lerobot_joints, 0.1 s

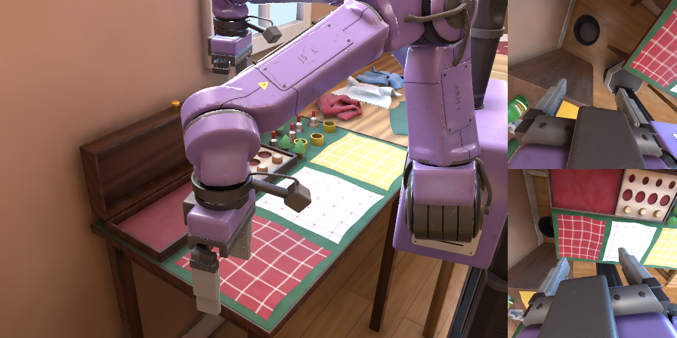R joints 145 -11 49 55 19 -114 83, 486 60 344, 0 0 -100, 0 -100 0, 94. L joints 170 -11 -51 113 40 -83 -32, 332 475 268, 0 0 -100, 0 -100 0, 94. Torso joints 650. Base. Camera 147 887 692, 29 -81 -51, -94 -34 0
{"right_j1.pos": 145.2, "right_j2.pos": -10.8, "right_j3.pos": 48.8, "right_j4.pos": 55.0, "right_j5.pos": 18.7, "right_j6.pos": -114.4, "right_j7.pos": 83.4, "right_grip.pos": 100, "left_j1.pos": 169.5, "left_j2.pos": -11.1, "left_j3.pos": -50.5, "left_j4.pos": 112.8, "left_j5.pos": 39.9, "left_j6.pos": -82.6, "left_j7.pos": -31.8, "left_grip.pos": 100, "t1.pos": 650.1, "forward.pos": 0.0, "left.pos": 0.0, "turn_left.pos": 0.0}

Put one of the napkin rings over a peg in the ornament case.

{"right_j1.pos": 145.2, "right_j2.pos": -10.9, "right_j3.pos": 48.7, "right_j4.pos": 54.9, "right_j5.pos": 18.7, "right_j6.pos": -114.5, "right_j7.pos": 83.4, "right_grip.pos": 100, "left_j1.pos": 169.5, "left_j2.pos": -11.0, "left_j3.pos": -50.6, "left_j4.pos": 112.8, "left_j5.pos": 39.8, "left_j6.pos": -82.5, "left_j7.pos": -31.9, "left_grip.pos": 100, "t1.pos": 650.1, "forward.pos": 3.1, "left.pos": -0.2, "turn_left.pos": -6.3}
